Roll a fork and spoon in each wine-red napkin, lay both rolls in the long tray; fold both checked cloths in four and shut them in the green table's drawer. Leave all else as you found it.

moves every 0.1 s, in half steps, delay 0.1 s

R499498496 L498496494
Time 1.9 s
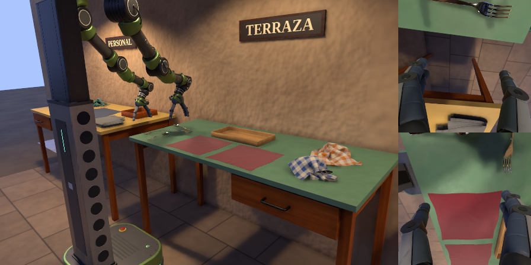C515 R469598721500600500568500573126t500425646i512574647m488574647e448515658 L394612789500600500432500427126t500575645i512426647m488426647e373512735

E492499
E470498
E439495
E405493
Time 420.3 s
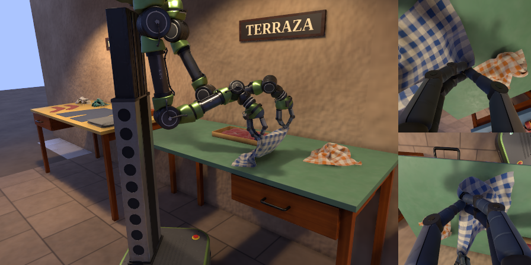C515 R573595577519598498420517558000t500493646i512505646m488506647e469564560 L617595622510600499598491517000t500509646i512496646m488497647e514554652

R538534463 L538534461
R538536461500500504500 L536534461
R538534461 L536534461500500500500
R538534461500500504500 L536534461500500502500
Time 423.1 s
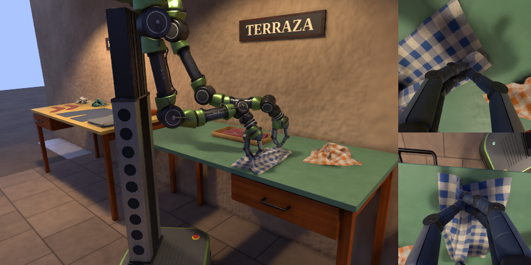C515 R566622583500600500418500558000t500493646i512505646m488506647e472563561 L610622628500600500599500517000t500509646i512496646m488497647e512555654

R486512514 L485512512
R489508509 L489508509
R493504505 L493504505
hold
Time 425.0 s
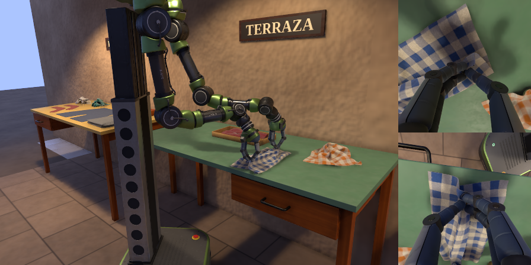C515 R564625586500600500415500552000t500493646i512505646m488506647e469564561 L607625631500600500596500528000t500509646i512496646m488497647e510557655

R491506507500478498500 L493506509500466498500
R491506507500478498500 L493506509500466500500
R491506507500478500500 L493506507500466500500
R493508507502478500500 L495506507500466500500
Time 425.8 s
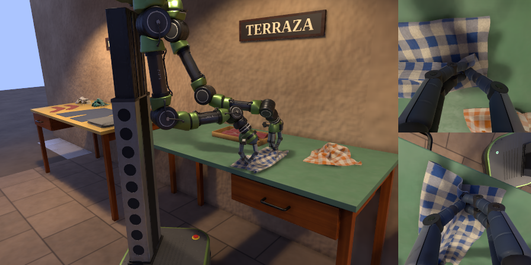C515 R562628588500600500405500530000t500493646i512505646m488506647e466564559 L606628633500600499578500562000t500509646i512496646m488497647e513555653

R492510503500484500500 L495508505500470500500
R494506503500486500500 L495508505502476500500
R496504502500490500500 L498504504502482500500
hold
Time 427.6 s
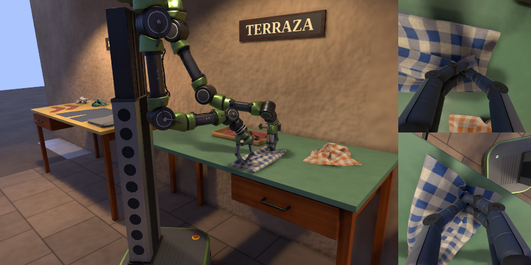C515 R557630591500600500402500518000t500493646i512505646m488506647e462564558 L603630636500600500563500577000t500509646i512496646m488497647e513555653

hold
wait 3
Rt500516491i500490494m500489494 Lt500485492i500509495m500511493
Rt500499497i500504499m500504498 Lt500500497i500494499m500495498
Rt500484499i500517500m500517499 Lt500515500i500481501m500481500
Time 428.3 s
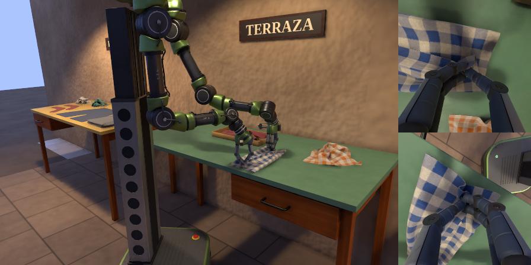C515 R557630592500600500402500518000t500493646i512506646m488506647e462564557 L603630637500600500563500577000t500509645i512496646m488496647e513555653

Rt500479500i500521501m500521500 Lt500519501i500478501m500479500
Rt500482501i500518501m500518501 Lt500517501m500482500
Ri500509501m500509501 Lt500508500m500491500
Rt500497500i500503500 Li500497500
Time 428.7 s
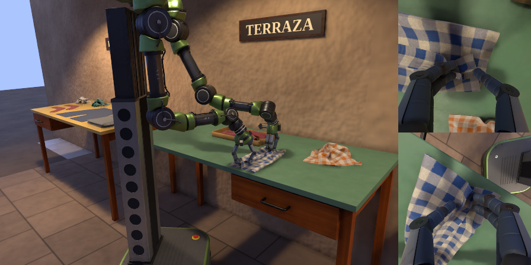C515 R557630592500600500402500518035t500473645i512525647m488525646e462564557 L603630637500600500563500577034t500526645i512475647m488476646e513555653

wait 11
R498498500
R498494500 L498494502
R498488500 L498488502
R498482500 L496482502
R498476500 L496476502
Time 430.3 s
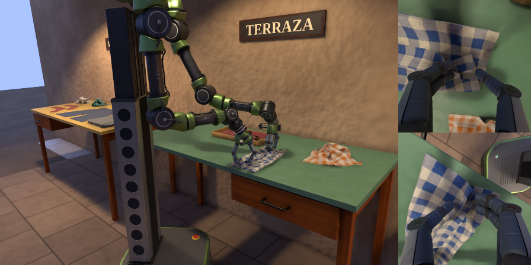C515 R557630592500600500402500518037t500472645i512527647m488527647e462564557 L603629637500600500563500577037t500528645i512474647m488474647e513555653

R498472500 L498470502
R500466500 L500466502500502500500
R502462498500502500500 L500460502500508500500
R503456496500506500500 L502456502500514500500
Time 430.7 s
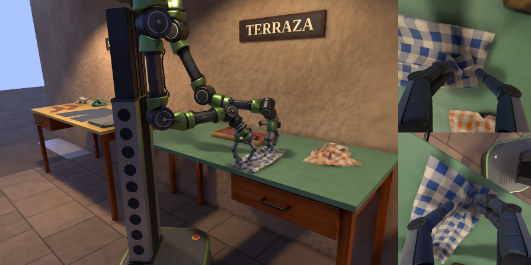C515 R557626592500600500402500518037t500472645i512527647m488527647e462564557 L603625637500600500564500577037t500528645i512474647m488474647e512556653

R505452495500510500500 L502452504500522500500
R507448493500514500500 L504448503500530500500
R509444491500516500500 L506444501500538500500
R509442489500518500500 L510442501500542500500
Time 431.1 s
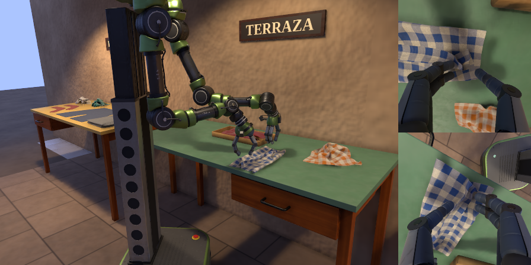C515 R558618591500600500403500522037t500472645i512527647m488527647e462564558 L604618638500600500571500570037t500528645i512474647m488474647e510556654

R509442489500518500500 L510442501500542500500
R509444491500518500500 L508446501500540500500
R509450491500516500500 L506450501500536500500
R507462493498512500500 L504460502500528500500
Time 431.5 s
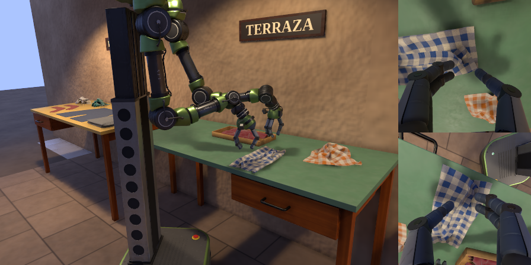C515 R560609589500600500405500532038t500472645i512527647m488527647e465564559 L606609638500600500585500552037t500528645i512474647m488474647e509557656

R503472494498508500500 L504470502500520500500
R502482496 L502482500500512500500
R500490498500502500500
hold
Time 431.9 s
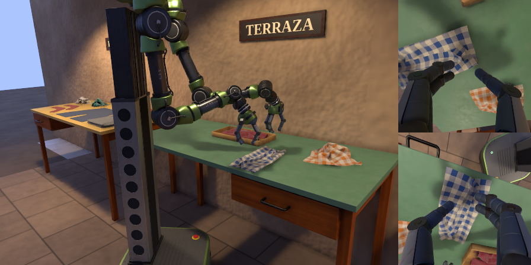C515 R561604588500600500407500537038t500472645i512527647m488527647e467564560 L607604638500600500592500540037t500528645i512474647m488474647e508557656

hold
R496508500500504500500 L496506498500506500500
R494518499500508500500 L494518497500512500500
R490538497500514500500 L489538493500520500500
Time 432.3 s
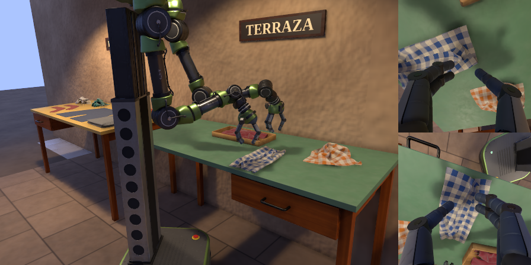C515 R561604588500600500408500538038t500472645i512527647m488527647e467564560 L607603638500600500592500538037t500528645i512474647m488474647e508557656

R485552496500520500500 L487552492498528498500
R481566496500524500500 L484566488498536498500
R479572496500526500500 L484572488500542498500
R479574494500526500500 L484574486500542500500
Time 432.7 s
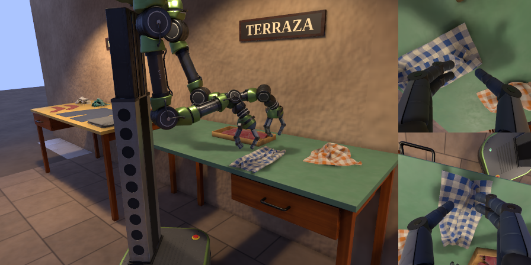C515 R559611587500600500412500547038t500472645i512527647m488527647e466564559 L605611636500600500597500525037t500528645i512474647m488474647e505559658

R481570494500524500500 L484570488500538500500
R485562496500520500500 L487562492500528500500
R490550497500514498500 L491552495500520498500
R494540499 L496540497
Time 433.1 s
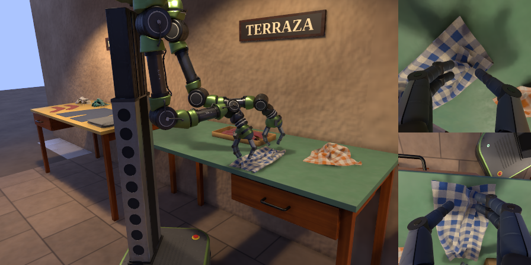C515 R556623587500600500419500559038t500472645i512527647m488527647e465564559 L603623634500600500600500504037t500528645i512474647m488474647e503559659

R496532498 L496534498
R498528500 L498528498
R498524500 L498524500
R498518500 L498518500
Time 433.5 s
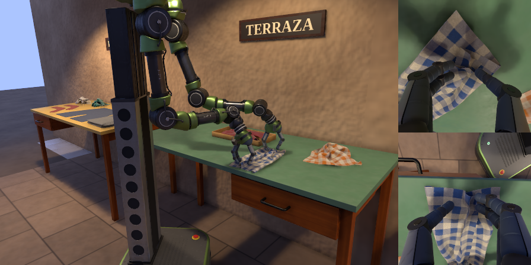C515 R556629586500600500421501561038t500472645i512527647m488527647e465564559 L602629634500600500600500499037t500528645i512474647m488474647e503559659

R498512500 L498514500
R498506500
hold
hold
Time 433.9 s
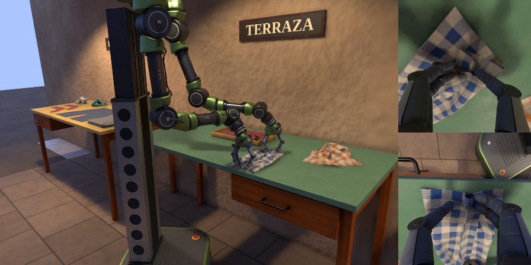C515 R556632586500600500421500561038t500472645i512527647m488527647e465564559 L602632634500600500600500499037t500528645i512474647m488474647e503559659

hold
R496500502t500504500i500495500m500495500 Lt500496500i500505500m500505500
R494500503
R493500505t500504500i500495500m500495500 Lt500496500i500505500m500505500
R491498505t500504500i500495500m500495500 Lt500496500i500505500m500505500
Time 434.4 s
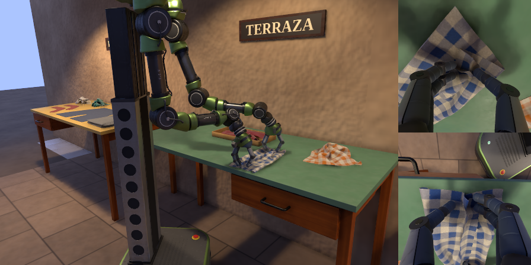C515 R555632587500600500421501561030t500475645i512523647m488523647e465564559 L602632634500600500600500499030t500524645i512477647m488478647e503559659

R491498505t500504500i500495500m500495500 Lt500496500i500505500m500505500
R491498505t500504500i500495500m500495500 Lt500496500i500505500m500505500
R493498505t500504500i500495500m500495500 Lt500496500i500505500m500505500
R493498505t500504500i500495500m500495500 Lt500496500i500505500m500505500
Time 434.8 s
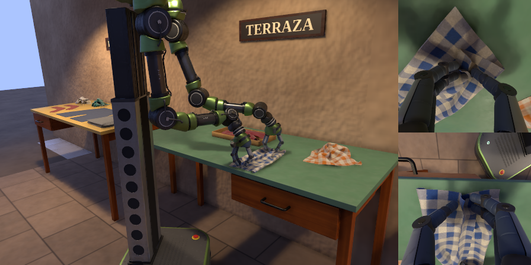C515 R554632588501600500421501561020t500480645i512517647m488518647e464564559 L602632634500600500600500499020t500520645i512483647m488483647e503559659

R493500505t500504500i500495500m500495500 Lt500496500i500505500m500506500
R491500505t500504501i500495500m500495500 Lt500496500i500505500m500506500
R491500505t500504501i500495500m500495500 Lt500496500i500505500m500506500
R491498505t500505500i500495500m500494500 Lt500496500i500505500m500506499
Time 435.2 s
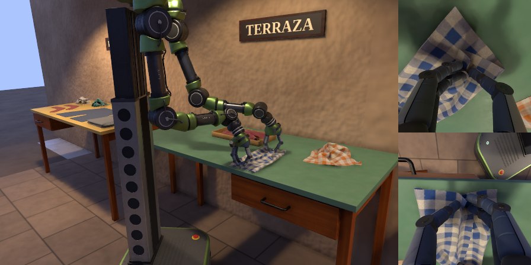C515 R553632589500600500421501561010t500485646i512512647m488512647e464564558 L602632634500600500600500499009t500515645i512489647m488489647e503559659

R493498505t500506500i500495500m500494500 Lt500496500i500505500m500506499
R493498505t500506500i500495500m500494500 Lt500496500i500505500m500506500
Rt500505500i500494500m500494500 Lt500496500i500505500m500505500
Rt500506500i500494500m500494500 Lt500495500i500506500m500506500
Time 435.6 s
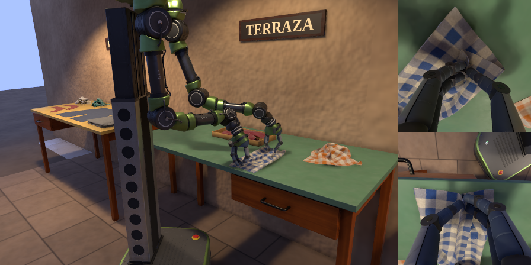C515 R552632589500600500421501561000t500490646i512507647m488506647e463564558 L602632634500600500600500499000t500512646i512494647m488495647e503559659

Rt500505499i500494499m500494499 Lt500494499i500506499
Rt500511495i500492496m500491496 Lt500498499i500502499m500503499
Rt500519491i500486493m500485493 Lt500490495i500508496m500510495
Rt500524487i500482491m500481490 Lt500483491i500514493m500515492
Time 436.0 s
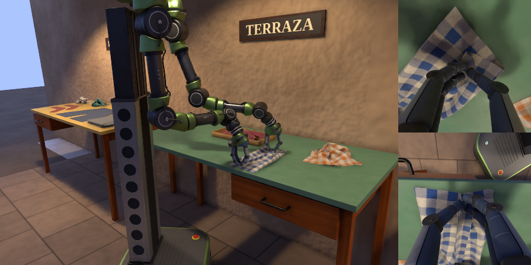C515 R552632589500600500421501561000t500490647i512505648m488505648e463564558 L602632634500600500600500499000t500511646i512496647m488496648e503559658

Lt500478489i500517492m500518491
Lm500518491
Li500516492
hold
R500496500 L500496500
R500492498 L500492498
R503484496 L502484498
R505474493 L503474496
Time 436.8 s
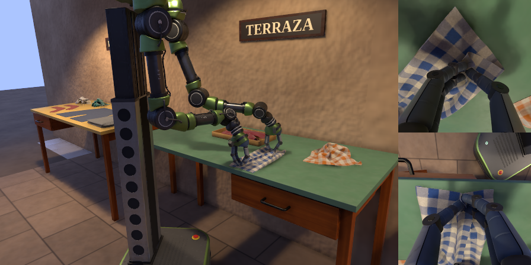C515 R552631589500600500421501561000t500491647i512504647m488504648e463564558 L603632634500600500600500499000t500510646i512497647m488497647e503559658

R507466491 L505468493
R509462491 L505464493
R511460491 L507462491
R513460488 L507464491
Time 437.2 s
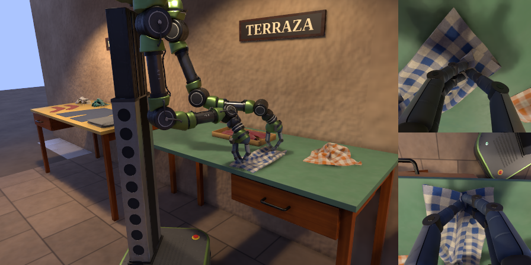C515 R553627588500600500421501561000t500491647i512504647m488504648e463564558 L604627633501600500600499499000t500510646i512497647m488497647e504559658

R516460484 L512464486498500500500
R522462479498500498500 L514468484498500498500
R529464474496500497500 L520468480
R533466470496500497500 L523470477498500496500
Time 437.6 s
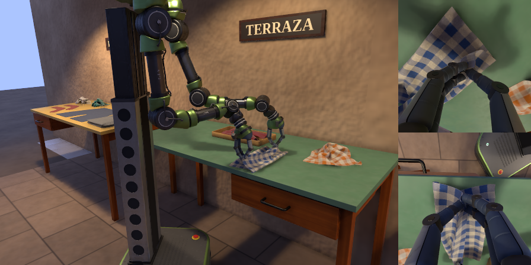C515 R556621586501600500421501561000t500491647i512504647m488504648e464564559 L605622631501600499600499499000t500510646i512497647m488497647e505559658

R534468466496500497500 L525470475496500497500
R536468465495500495500 L525472475495500495500
R536468465 L525472475495500495500
R534468468495500495500 L525474477
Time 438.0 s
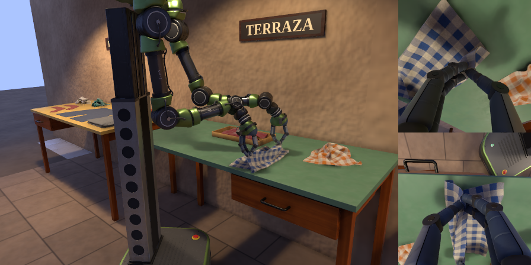C515 R562615581502600497421504561000t500491647i512504647m488504648e467564559 L610617627503600497600497499000t500510646i512497647m488497647e508557656

R527472473 L520478480496500497500
R520480480 L514484484
R513486488498500498500 L509490491
L503494496
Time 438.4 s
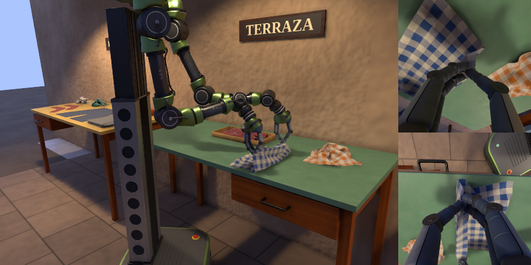C515 R567611576505600496421506561000t500491647i512504647m488504648e469564560 L614614624505600495600495499000t500510646i512497647m488497647e511556654

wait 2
R498500500
hold
R502500496 L502500498
R507502491 L505500493500500498500
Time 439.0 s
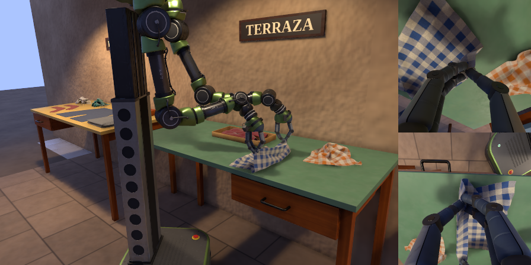C515 R568610575505600495421507561000t500491647i512504647m488504648e470564560 L614613623505600495600495499000t500510646i512497647m488497647e512556654

R516504484500500498500 L510502487
R523508477 L516504482498500496500
R531508470 L522506479
R534510466498500498500 L525506477495500495500
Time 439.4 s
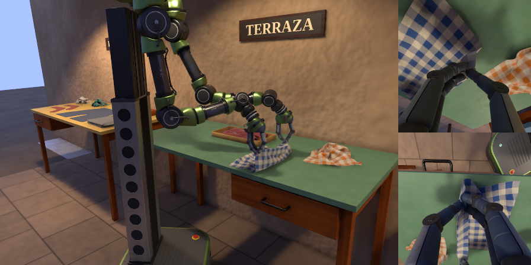C515 R570611573505600495421508561000t500491647i512504647m488504648e471563560 L616614621506600495600494499000t500510646i512497647m488497647e513555653

R534510466 L525506475
R536510465498500496500 L527506475495500495500
R534510466 L525506475
R534510466498500496500 L525508475495500495500
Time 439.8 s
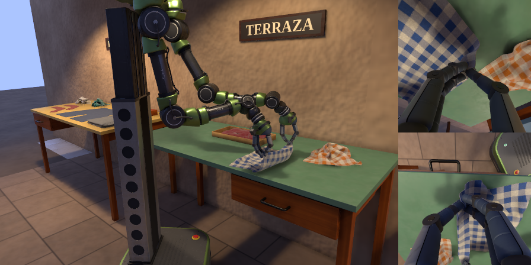C515 R576613568506600494421509561000t500491647i512504647m488504648e475563561 L620615617508599493600492499000t500510646i512497647m488497647e517553651

R534514468 L525510475
R533518470 L523514475495500495500
R531522470 L521516477495500495500
R529526472 L519520478495500495500
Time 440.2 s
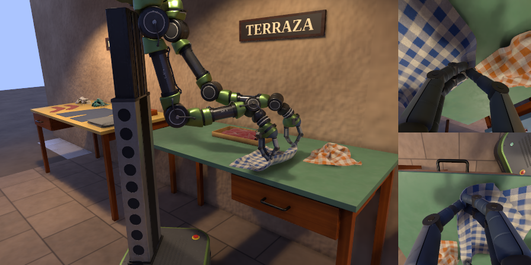C515 R582615562507599493421510561000t500492647i512504647m488504648e479562561 L625617613510599491599490499000t500510646i512497647m488497647e522550649

R527530473 L518522480495500495500
R527532475 L518526480495500495500
R527532475 L518526480495500495500
R527534473 L516526480495500495500
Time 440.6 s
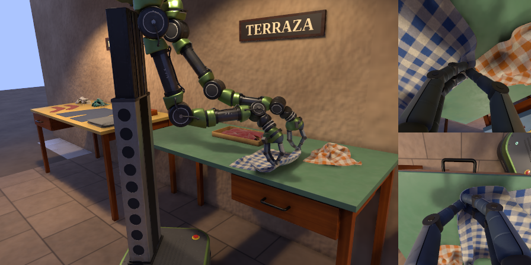C515 R587620558507599493421510561000t500492647i512504647m488504648e483561560 L628621610513598488599487500000t500510646i512497647m488497647e525547647

R527532473 L516524482495500495500
R525532473 L514524482495500495500
R525528475 L514522484495500495500
R525526477 L510522485495500495500
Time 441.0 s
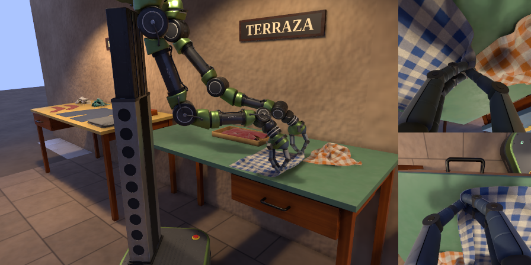C515 R592626553507599493421510561000t500492647i512504647m488504648e488560560 L632625606516598486599484500000t500510646i512497647m488497647e530543645

R520520481 L509516489
R514514486 L503510492
hold
hold
